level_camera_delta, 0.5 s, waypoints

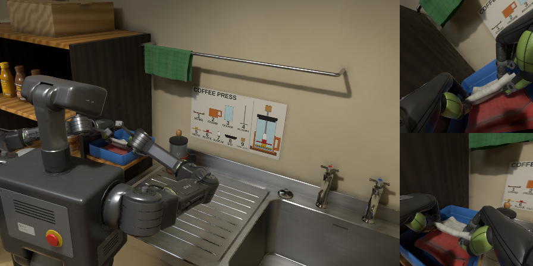R -269 632 1304, -54 72 44, 35 -28 89, 1, tips 16 29 124, 18 45 123, 6 45 63, -10 43 56, -22 42 51. L -355 632 1347, 12 90 43, -30 44 -84, 0, tips 13 -36 124, 17 -50 125, 7 -45 63, -11 -43 56, -22 -42 51. Base. Camera 832, 2 40 92, 100 -4 0

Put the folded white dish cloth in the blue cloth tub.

R497502495500500500509t499497500i497519502m500498508r500498506l501498504 L499502495500500500504t502506499i498488500m500502507r501502506l501502504 B500500500
